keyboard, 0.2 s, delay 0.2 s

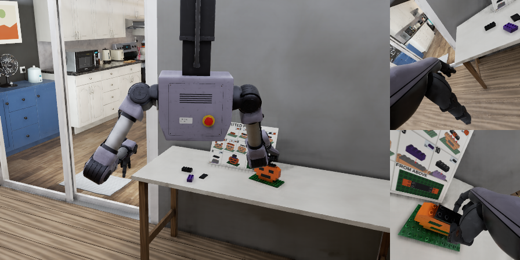R 456 825 1976, -1 100 -1, 75 2 66, 15, tips 15 25 108, 23 65 110, 5 45 63, -12 43 56, -28 41 50. L -349 781 1747, 0 100 0, 2 0 -100, 96, tips 15 12 123, 26 -105 124, 5 -106 125, -16 -106 122, -40 -102 103. Base. Camera 929, 1 30 95, 100 -2 0

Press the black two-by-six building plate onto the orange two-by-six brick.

R> z3 thumb 0 -2 0 index 0 1 0
